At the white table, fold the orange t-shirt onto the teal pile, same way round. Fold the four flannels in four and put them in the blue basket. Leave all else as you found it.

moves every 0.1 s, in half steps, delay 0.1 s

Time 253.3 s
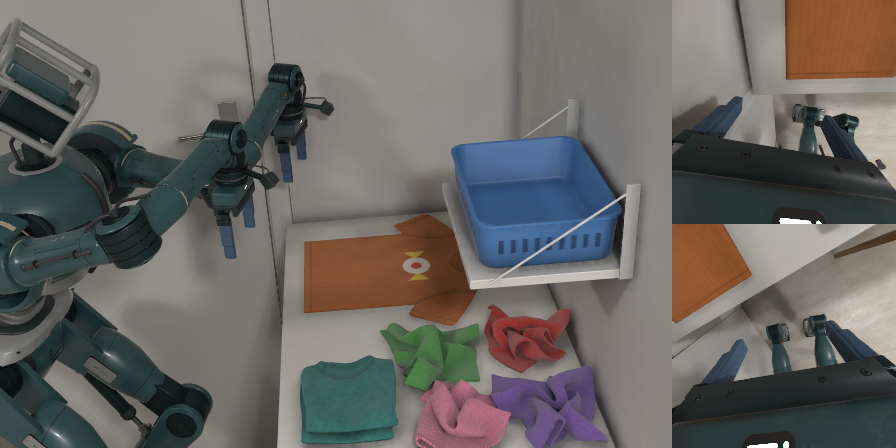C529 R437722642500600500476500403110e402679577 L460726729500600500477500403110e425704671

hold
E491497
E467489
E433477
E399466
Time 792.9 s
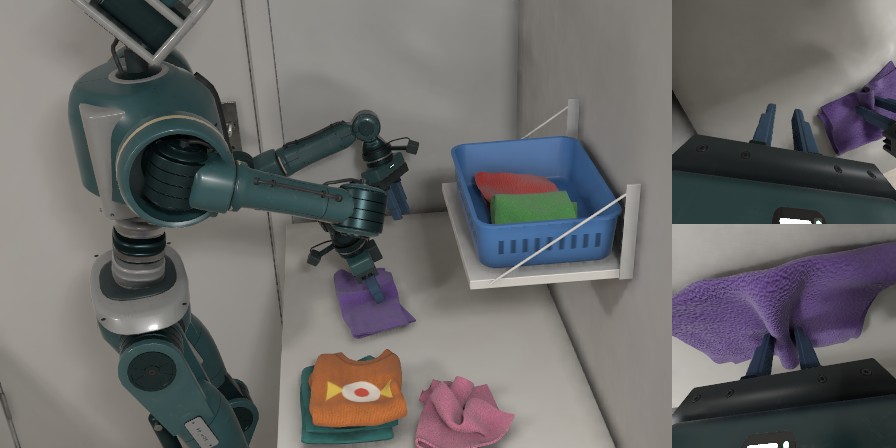C529 R502772661534594506482500598028e495684593 L519748706532593479445500417024e430719711

hold
R500508498500500500497
hold
R498508498498500500497
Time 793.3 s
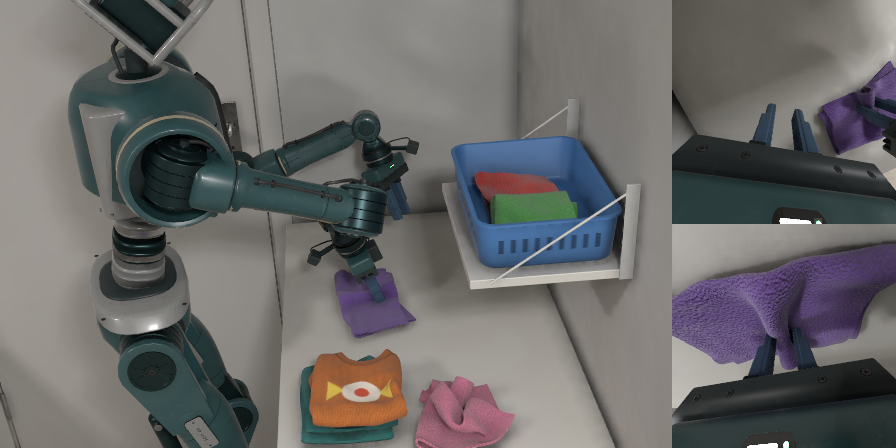C529 R502772661534594506482500598025e495684593 L519748706532593479445500417024e430719711

hold
R500508496500500502497
hold
R500508496500502502497
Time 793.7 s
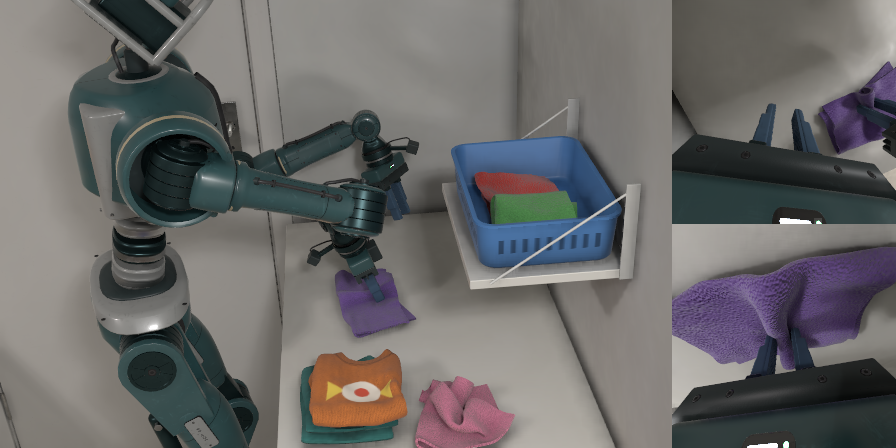C529 R502772661534594506482500598021e495684593 L519748706532593479445500417024e430719711

hold
R500508498498500500497
hold
hold
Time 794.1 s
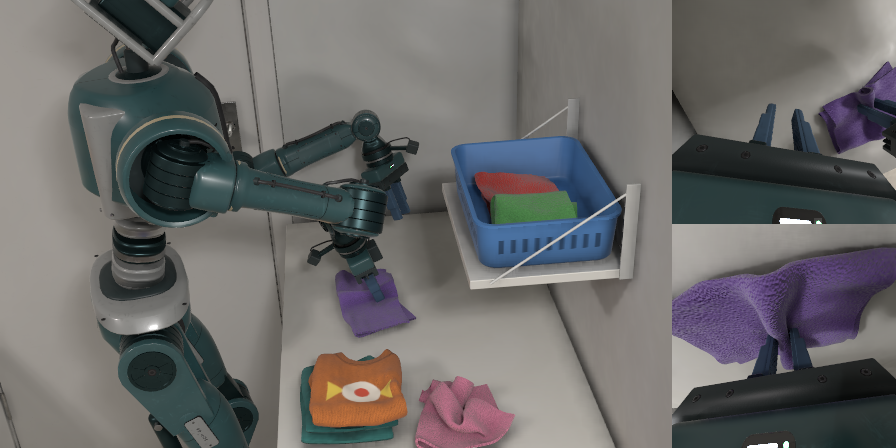C529 R502772661534594506482500598018e495684593 L519748706532593479445500417024e430719711

R498508498500500502497
hold
hold
R500508496500502500491
R500508496500502500491
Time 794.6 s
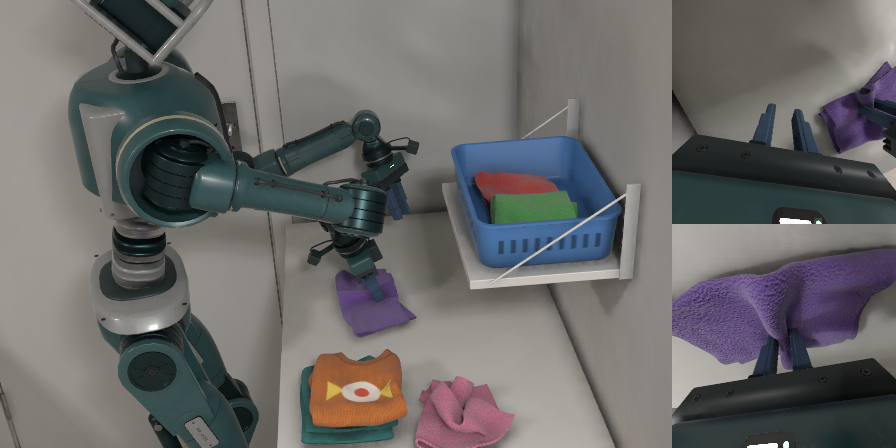C529 R502772661534594506482500598013e495684593 L519748706532593479445500417024e430719711

R500508496498500500494
R500508496498500502494
R500508496498500502494
R500508496500500502494
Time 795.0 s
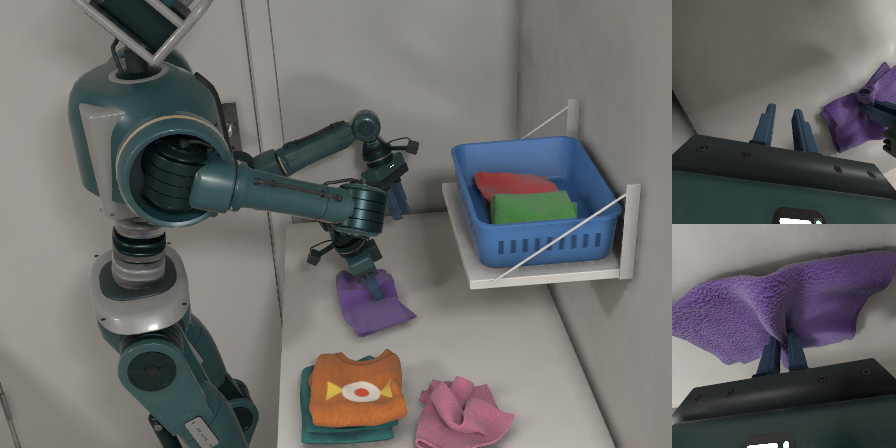C529 R502772661534594506482500598011e495684593 L519748706532593479445500417024e430719711

R500508496500500500495
hold
hold
R500494498498500502500
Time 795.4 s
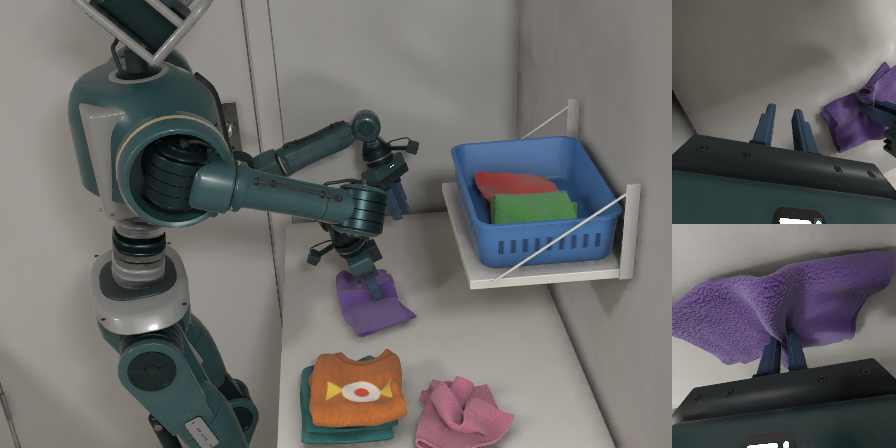C529 R502772661534594506482500598011e495684593 L519748706532593479445500417024e430719711

R500480496498500504500
R502458498497502506500
R500442500499502508500
R500434500497502508500
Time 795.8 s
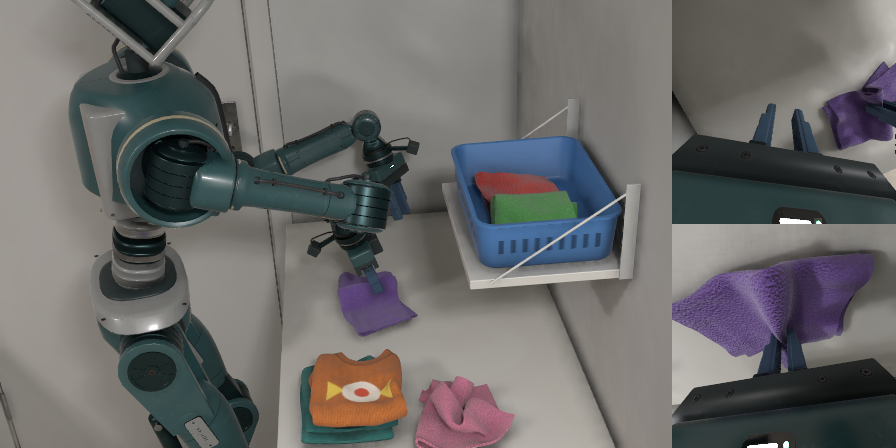C529 R502764661530595505483500599010e498679591 L519748706531593479445500417024e430719711

R502434498497502508500
R500434500497500508500
R500434498499500508500
R500434500499502508500
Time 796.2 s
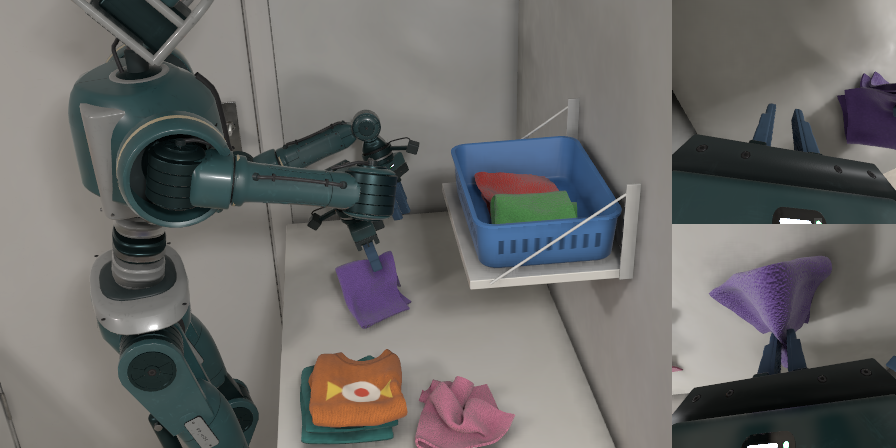C529 R502750660525597504484500599010e500672589 L519748706531593479445500417024e430719711

R500436500497502508500
R500448500497502508500
R502462500e504476496
R500480498e502484500
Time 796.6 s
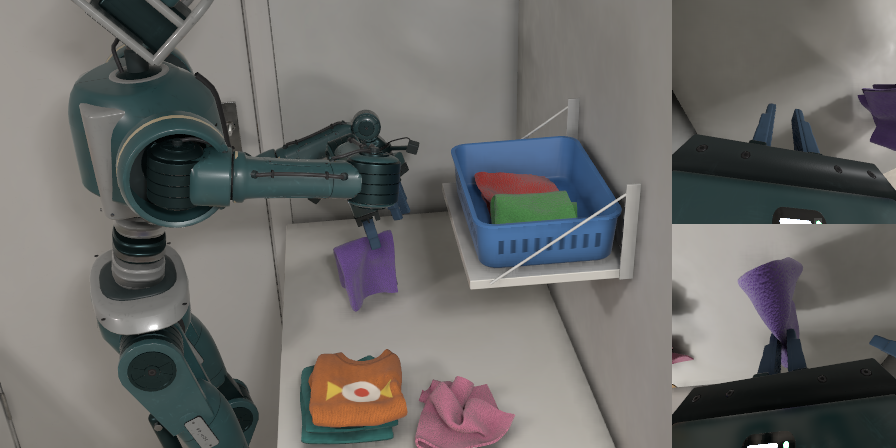C529 R502739660520598502485501599010e502666587 L519748706531593479445500417024e430719711

Re502490498
hold
hold
hold
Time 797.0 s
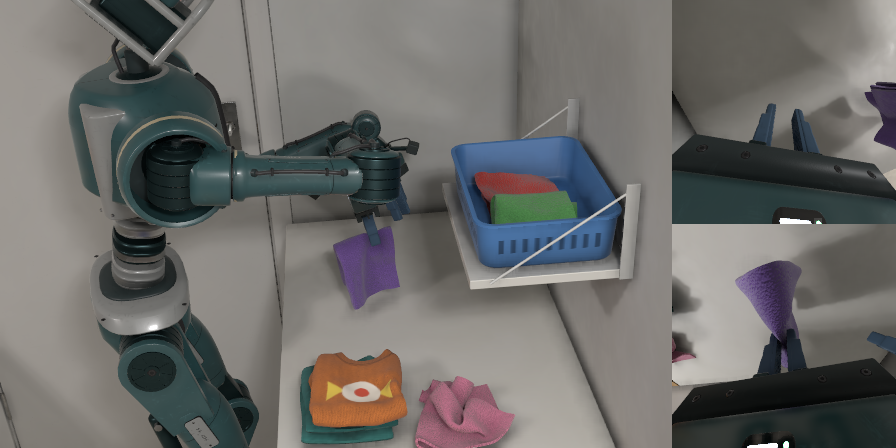C529 R502738660520598502485501599010e502665587 L519749706531593479445500417024e430719711

hold
hold
hold
R504480500506500503500
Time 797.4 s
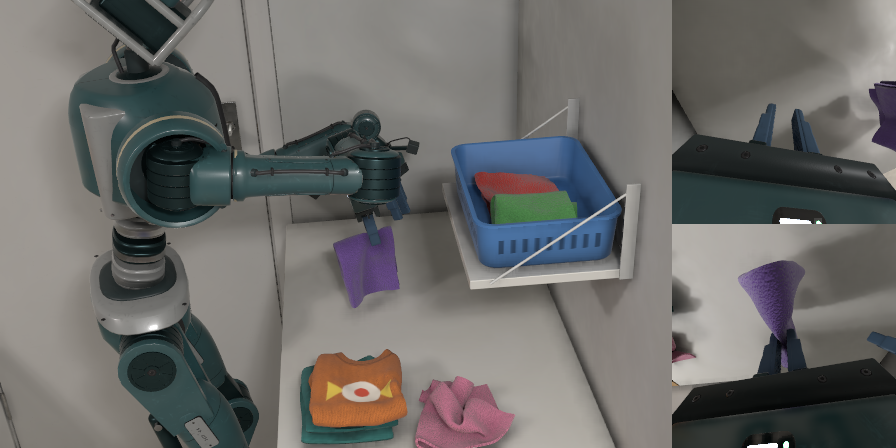C529 R502738660520598502485501599010e502665587 L519748706531593479445500417024e430719711

R508458499514500503500
R517432493522502502500
R523416492530502503500
R529404492534502505500
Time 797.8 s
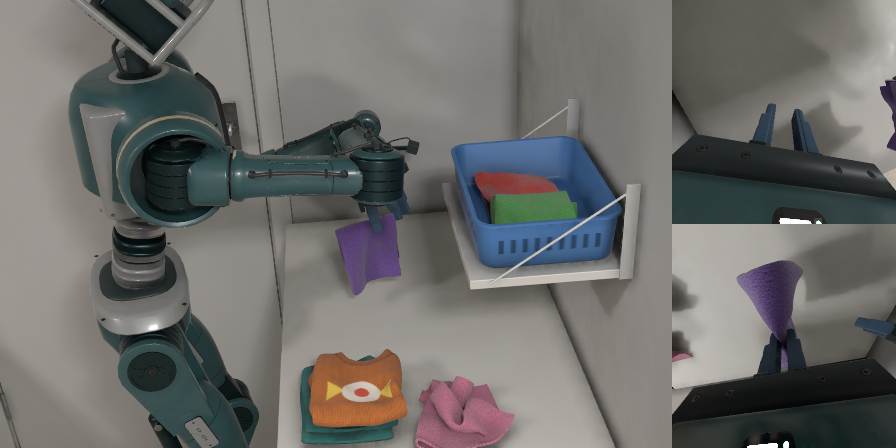C529 R506723659518596519487483598010e503661577 L519748706531593479445500417024e430719711

R531404491534502505500
R533404491534502505500
R535408489534502505500
R539406489534502505500e488480433
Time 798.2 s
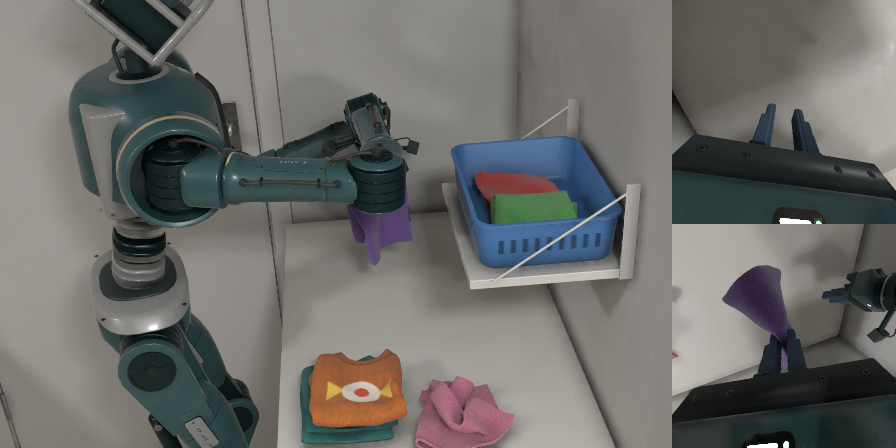C529 R511706657516591538489463592010e502656561 L519748706531593479445500417024e430719711

R541406490534502503500 Le501500494
R543408488530502501500
R547410486526506498500
R552418484518510498500
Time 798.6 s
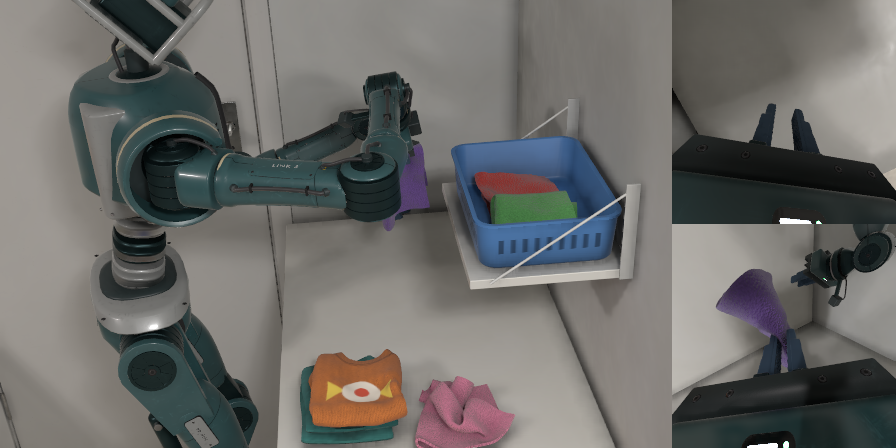C529 R520687655516581556491444583009e499652550 L519748706532593479445500417024e430719710

R558418483511512493500
R562420479507514493500
R564422479507514491500
R566422480509516491500 L500500500
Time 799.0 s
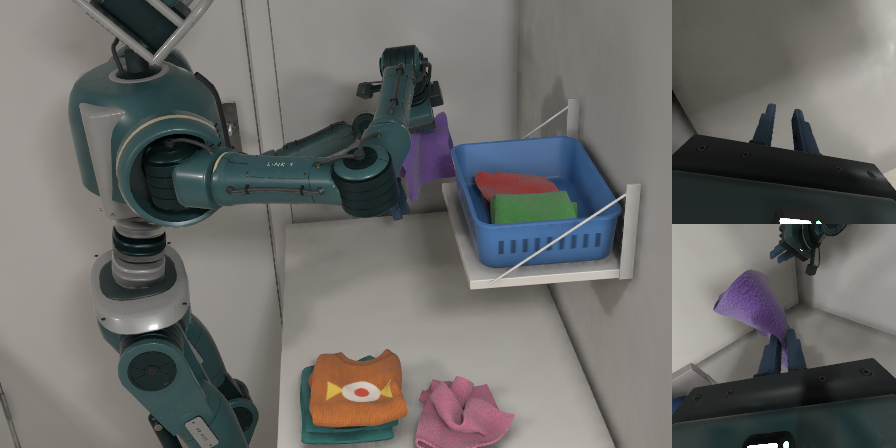C529 R533670651525576559496439579009e498648549 L519748706531593479445500417024e430719710

R566422480509516489500
R564424479507516487500
R562426479507514485500
R554436483507512485500
